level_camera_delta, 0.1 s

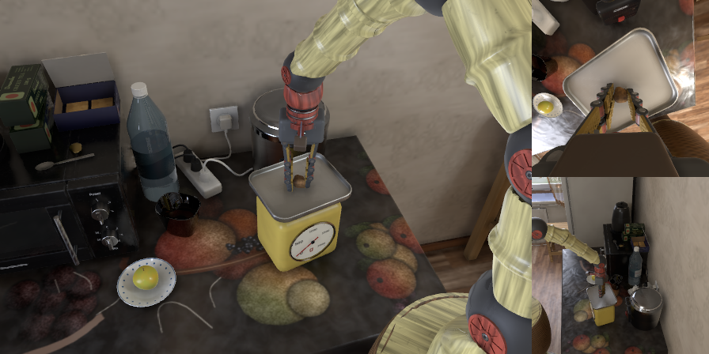R 67 736 786, 0 100 -1, 100 0 -5, 25. Camera 976, -1 68 73, 100 1 0

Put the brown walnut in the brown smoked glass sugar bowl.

R498490501500500500490
